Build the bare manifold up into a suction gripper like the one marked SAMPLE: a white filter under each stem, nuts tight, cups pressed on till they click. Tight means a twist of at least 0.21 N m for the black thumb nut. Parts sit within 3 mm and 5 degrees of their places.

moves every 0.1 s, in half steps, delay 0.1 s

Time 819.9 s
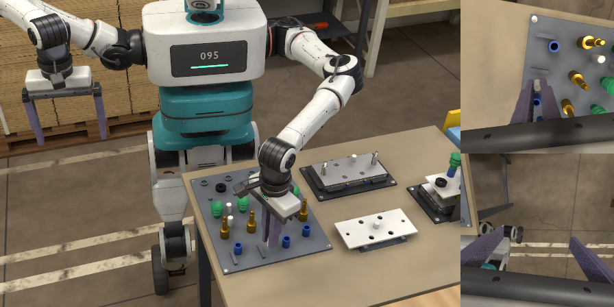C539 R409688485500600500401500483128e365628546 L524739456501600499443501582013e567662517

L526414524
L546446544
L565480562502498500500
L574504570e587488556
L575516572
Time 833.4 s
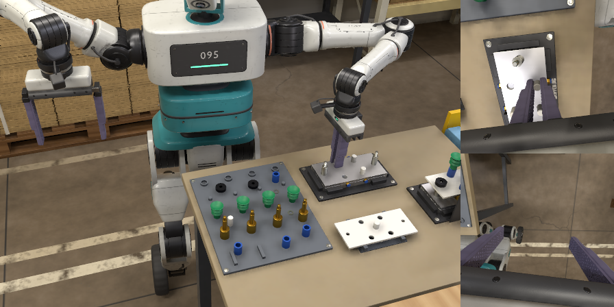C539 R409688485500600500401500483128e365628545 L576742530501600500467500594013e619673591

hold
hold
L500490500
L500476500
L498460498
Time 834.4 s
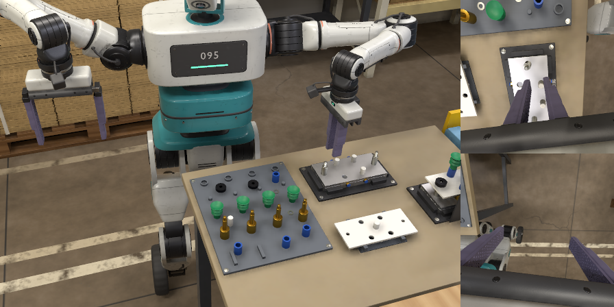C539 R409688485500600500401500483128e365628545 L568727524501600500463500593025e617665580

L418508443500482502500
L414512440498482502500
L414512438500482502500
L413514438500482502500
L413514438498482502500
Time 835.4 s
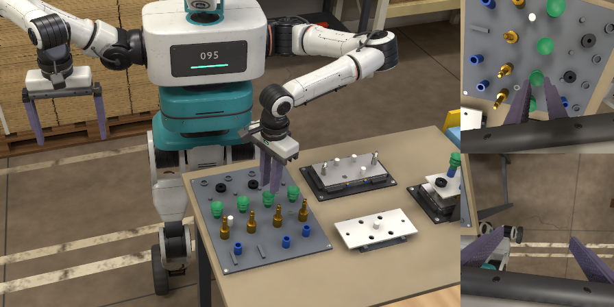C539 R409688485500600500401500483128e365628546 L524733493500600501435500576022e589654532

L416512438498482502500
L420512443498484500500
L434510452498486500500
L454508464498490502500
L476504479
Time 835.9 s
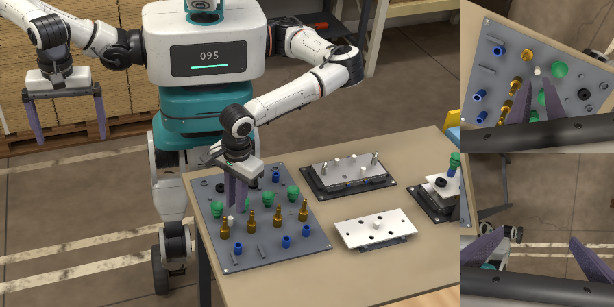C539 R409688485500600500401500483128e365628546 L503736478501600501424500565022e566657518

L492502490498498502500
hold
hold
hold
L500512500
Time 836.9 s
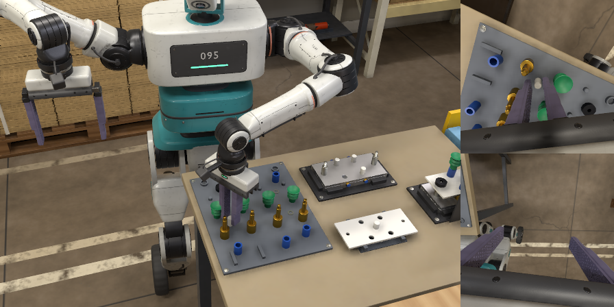C539 R409688485500600500401500483128e365628545 L501744476500600500423500564022e563661516

L500506500
L500502500
hold
L500500500500500500478
hold
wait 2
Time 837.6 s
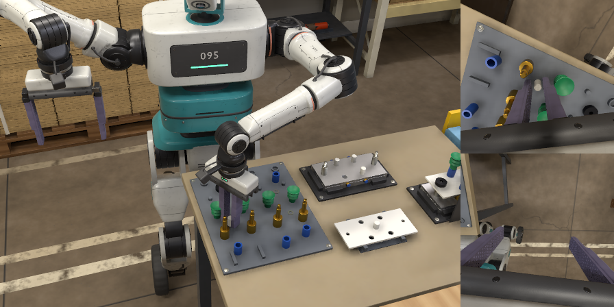C539 R409688485500600500401500483128e365628545 L501746476500600500423500564022e563663516

hold
hold
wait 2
L500484500
L504464501
L517442507
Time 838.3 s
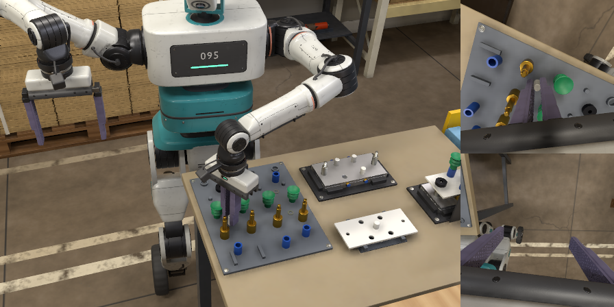C539 R409688485500600500401500483128e365628546 L501743476500600500423500564013e563662516

L533434519
L561456533e561466533
L585484545
L598498550
L600500551
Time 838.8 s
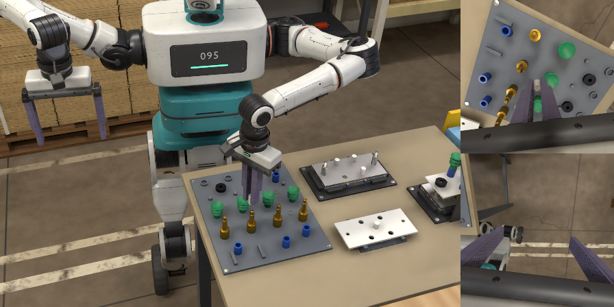C539 R409688485500600500401500483128e365628545 L519733486500600499423500564013e582654527

L600500551
L600500551
L600500551e574504578
L598500550
L598500550
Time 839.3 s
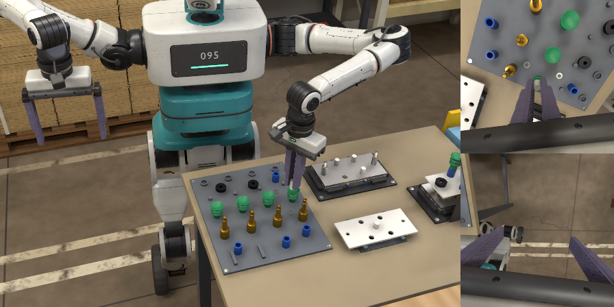C539 R409688485500600500401500483128e365628546 L543732498499600499423500564013e600655543

L600500551
L600500551
L596502550
L591508545
L582514541
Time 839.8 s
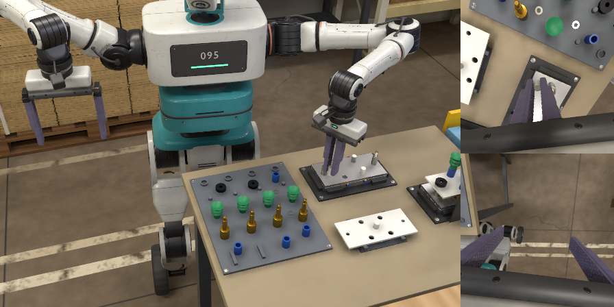C539 R409688485500600500401500483128e365628545 L572733513499600499423500564013e617665575

L554524527
L524532511
L506522501
hold
L500500500
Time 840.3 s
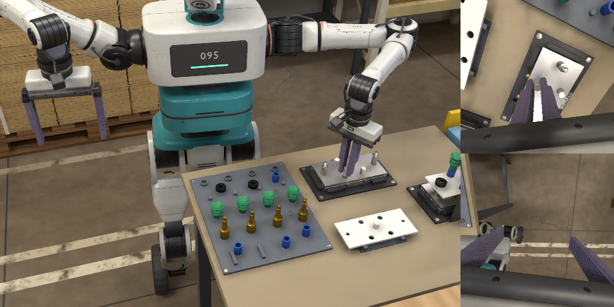C539 R409688485500600500401500483128e365628546 L580738517500600500423500564013e618668581

hold
hold
L500504500
L500508500
L500510500
L500508500
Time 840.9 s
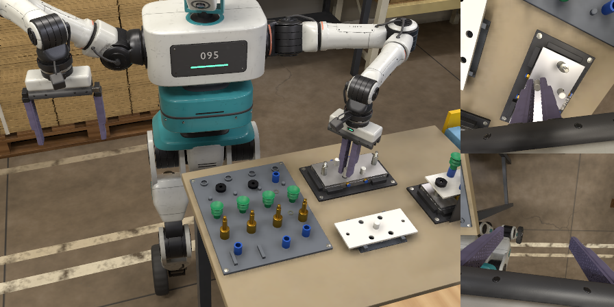C539 R409688485500600500401500483128e365628545 L580739517500600500423500564013e618669581

L500508500
L500508500
L500510500
L500508500
L500504500
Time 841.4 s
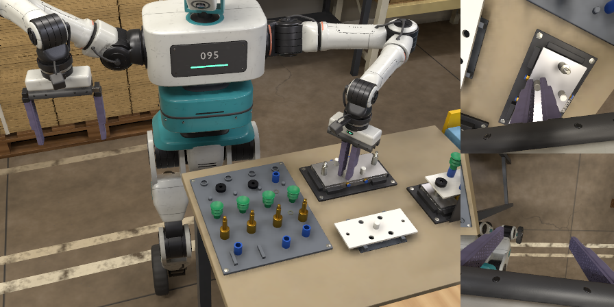C539 R409688485500600500401500483128e365628545 L580742517500600500423500564013e618669581

hold
hold
L500502500500498500513
hold
hold
hold
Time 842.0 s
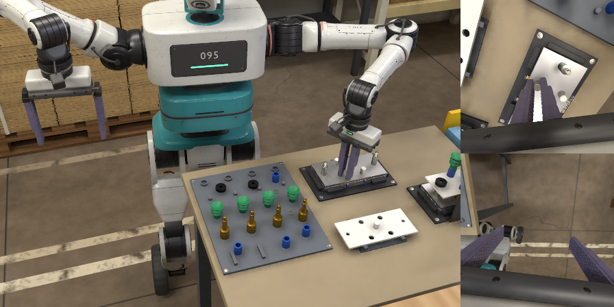C539 R409688485500600500401500483128e365628545 L580742517500600500423500564013e618669581

hold
hold
L500492500e500490502
L500480500
L493470493
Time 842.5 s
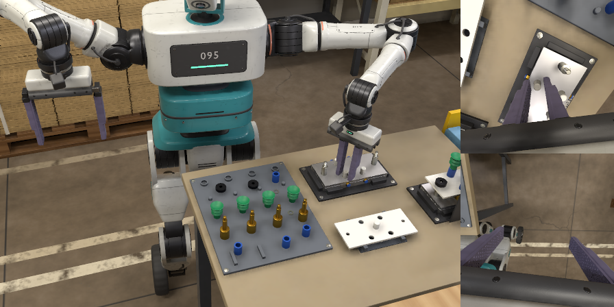C539 R409688485500600500401500483128e365628545 L580741517500600500423500564026e618668581

L483466482
L466468465
L450476445
L438484435
L434484432
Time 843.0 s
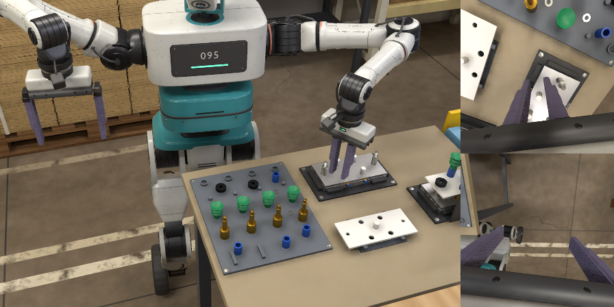C539 R409688485500600500401500483128e365628546 L569733506500600500423500564026e614661566

L434484432
L434484430e453472419
L436486432
L441486437498498500500
L453494452
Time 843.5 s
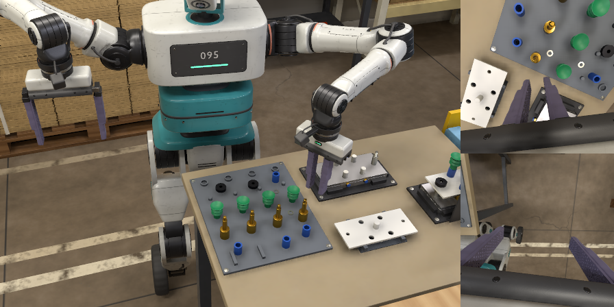C539 R409688485500600500401500483128e365628546 L553729489500600501423500563026e603656547

L470504467
L485508483
L495504493
hold
hold
L500516498
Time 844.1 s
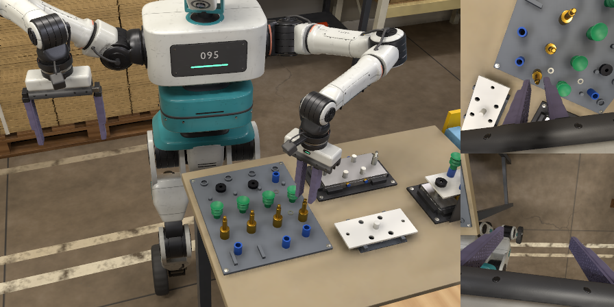C539 R409688485500600500401500483128e365628545 L547730483500600500422500563026e597655539

L500534498
L500546498
L500548500
L500534500
L500518500
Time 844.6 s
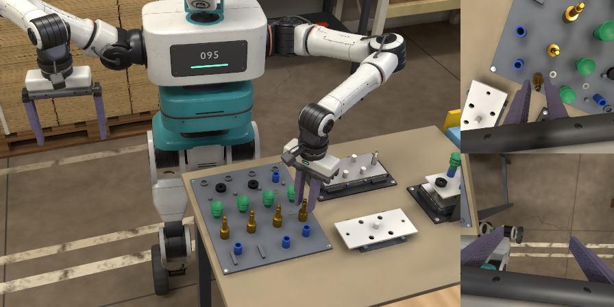C539 R409688485500600500401500483128e365628545 L547738482500600500422500563026e597659538

L500508500
hold
hold
L500500500500500502475
hold
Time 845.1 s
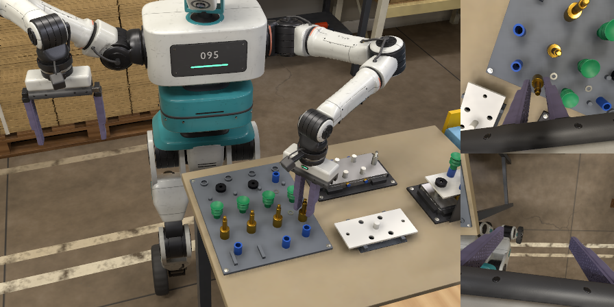C539 R409688485500600500401500483128e365628545 L547741482500600500422500563026e597660538

hold
hold
hold
hold
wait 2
L500484500
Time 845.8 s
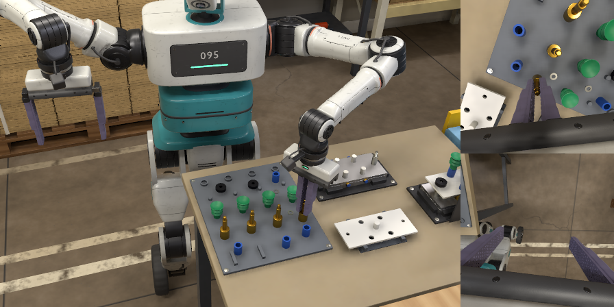C539 R409688485500600500401500483128e365628545 L547741482500600500422500563011e597661538

L504468503
L518456522e515474525
L536454544
L550464565
L560478577
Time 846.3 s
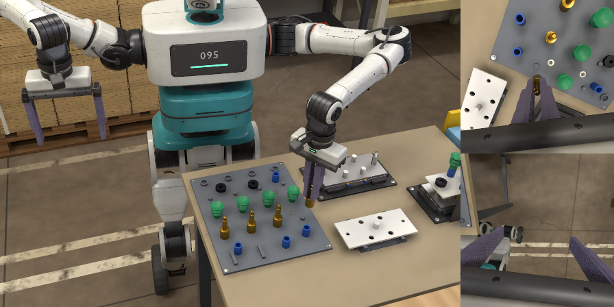C539 R409688485500600500401500483128e365628545 L554731491500600499422500563011e604656548

L565486582502498498500
L567488583
L565488582
L565488582
L567488583
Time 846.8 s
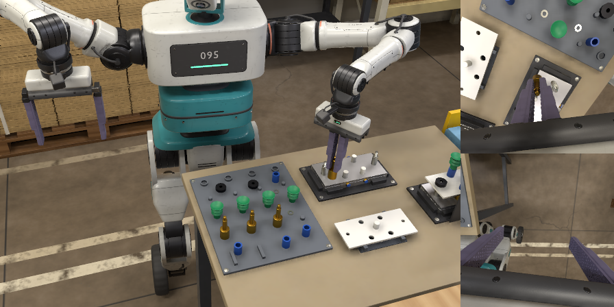C539 R409688485500600500401500483128e365628545 L570728511500600499422500562011e615661569

L567490581502498500500
L564494578
L557500571
L539510549
L523518527
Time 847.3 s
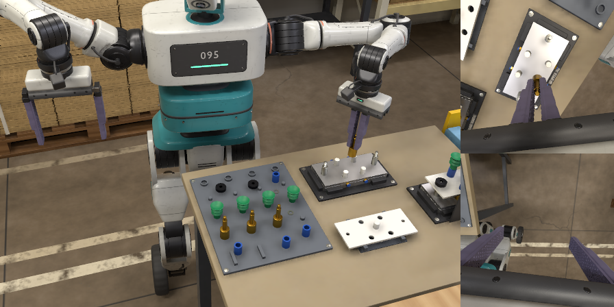C539 R409688485500600500401500483128e365628545 L586726532499600499421500561011e618673597

L512514513
hold
hold
hold
L500502498
L500506498
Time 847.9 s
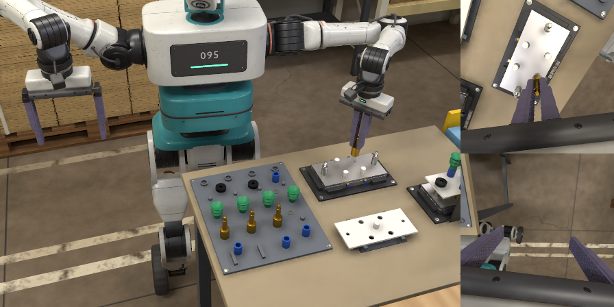C539 R409688485500600500401500483128e365628545 L589729534500600500421500561011e618676602

L500508500
L500510500
L500510500
L500510500
L500510500
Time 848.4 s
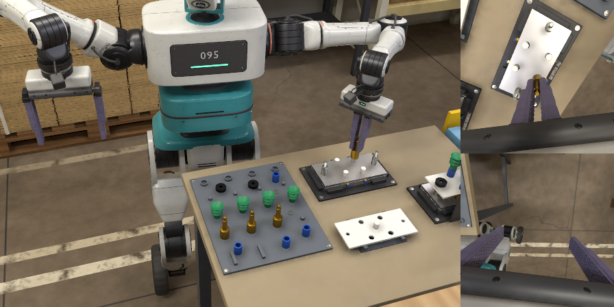C539 R409688485500600500401500483128e365628545 L589731534500600500421500561011e618676602

L500510500
L500510500
L500510500
L500510500
L500510500
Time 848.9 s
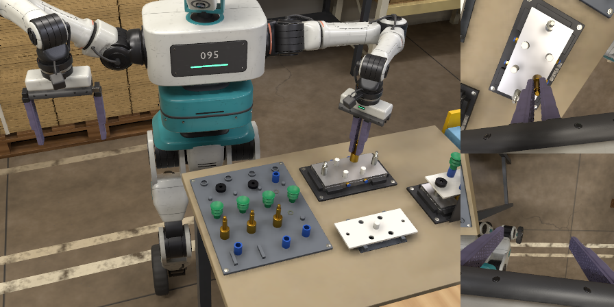C539 R409688485500600500401500483128e365628545 L589734534500600500421500561011e618676603

L500508500
hold
hold
L500500500
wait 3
L500500500500500500512
hold
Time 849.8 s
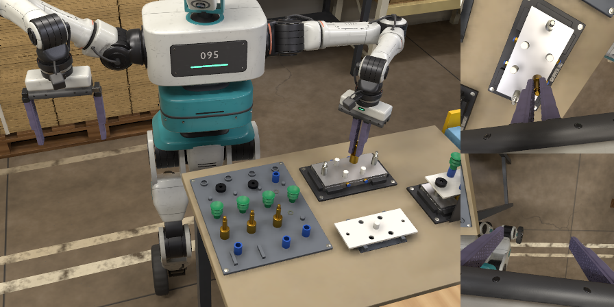C539 R409688485500600500401500483128e365628545 L589735534500600500421500561011e617676603

hold
hold
hold
L500488500
L500474500
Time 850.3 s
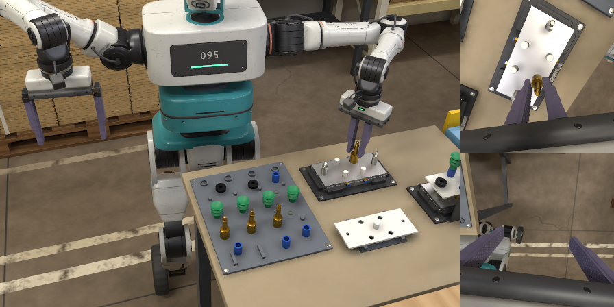C539 R409688485500600500401500483128e365628545 L589735534500600500421500561023e617676603

L500460500
L498452500
L485454485
L468462467
L445480448
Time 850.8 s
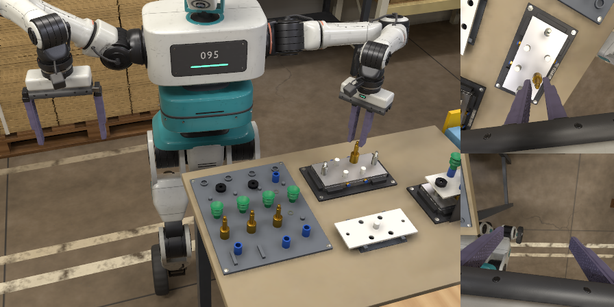C539 R409688485500600500401500483128e365628545 L585723530500600500421500561023e618672596

L430498433
L423508426
L422510423e477454391
L420510423498500500500e468456394
L422508423e460468396
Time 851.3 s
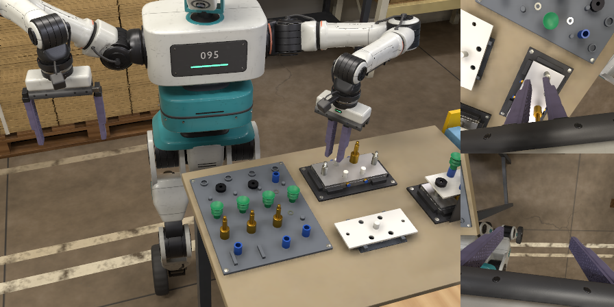C539 R409688485500600500401500483128e365628545 L565724511501600500421500561023e614660567

L422510423e452476401
L422510421
L422510421
L422510423
L423510426
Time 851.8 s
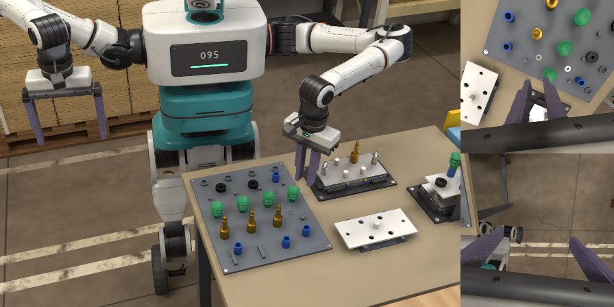C539 R409688485500600500401500483128e365628545 L546726492501600501421500561023e602655545

L429512429
L448516445
L467516463
L485512481
hold
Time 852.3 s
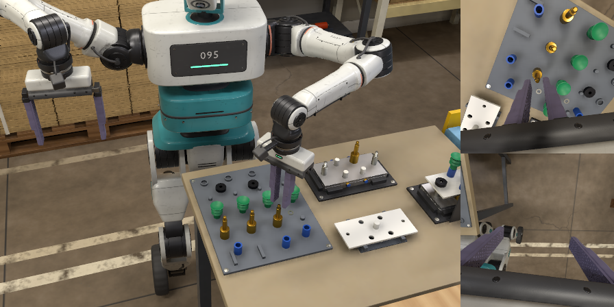C539 R409688485500600500401500483128e365628545 L531730477501600500421500561023e585657528

hold
L500500500
hold
L500514500e500500500
L500530500e500508498
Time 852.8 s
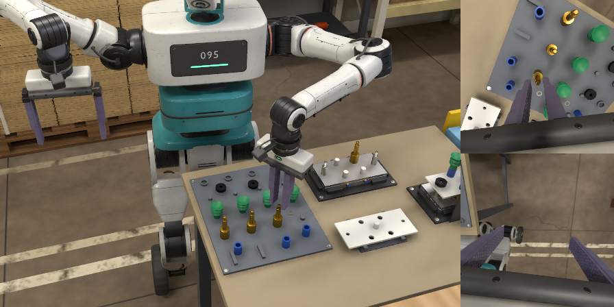C539 R409688485500600500401500483128e365628545 L531730477500600499421500561023e586657528

L500542502e501516496
L500546502e501520496
L500536500e502516498
L500522500e500510498
hold
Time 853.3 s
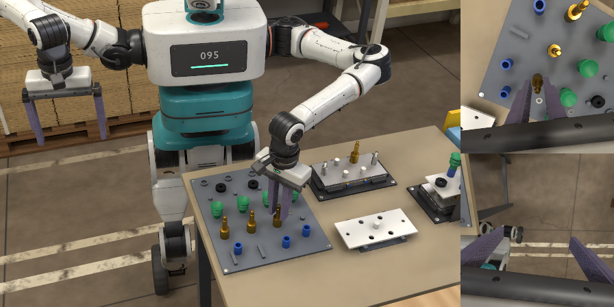C539 R409688485500600500401500483128e365628545 L531740477500600500421500562023e586661527

L500502500
L500500498500500500477
hold
L500500500
hold
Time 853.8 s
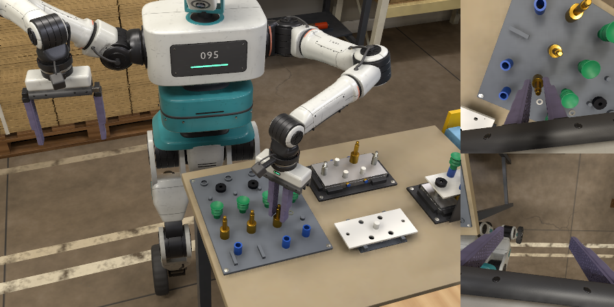C539 R409688485500600500401500483128e365628545 L531741477500600500421500561023e585661527

hold
hold
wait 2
L502486500
L507472505
L529468520
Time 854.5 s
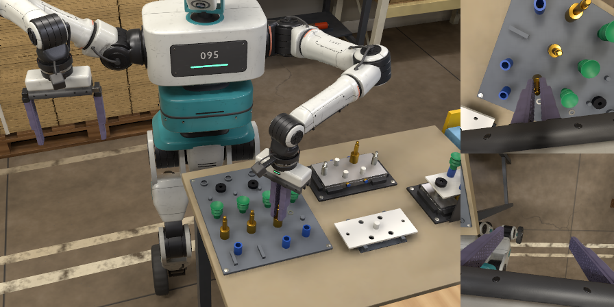C539 R409688485500600500401500483128e365628545 L531740477500600500421500561011e586661527

L554474537
L570480549
L578482556
L582484559
L582484559
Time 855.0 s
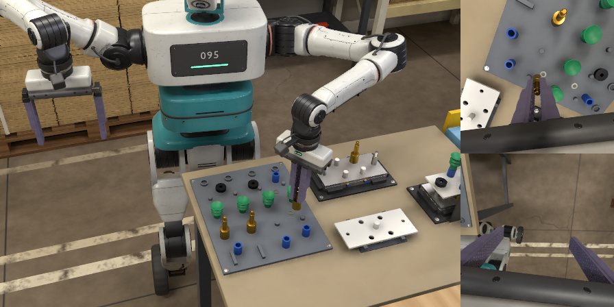C539 R409688485500600500401500483128e365628545 L545733487500600499421501562011e599659540

L582486557e553502584
L582486557
L582484557
L584484558
L584484558
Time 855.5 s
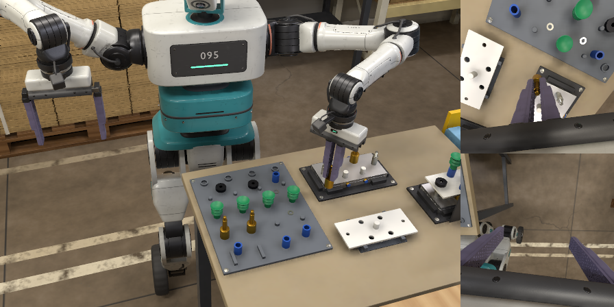C539 R409688485500600500401500483128e365628545 L568729503500600499421500562011e613661564

L582486557
L577490554
L568498548
L549508532
L529516518
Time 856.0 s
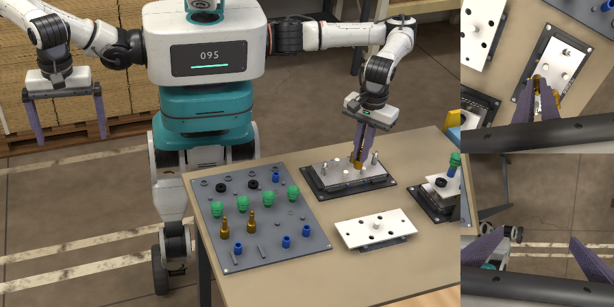C539 R409688485500600500401500483128e365628545 L589726519500600499421500562011e618669587

hold
L504504503
L500500500
hold
hold
L500504500
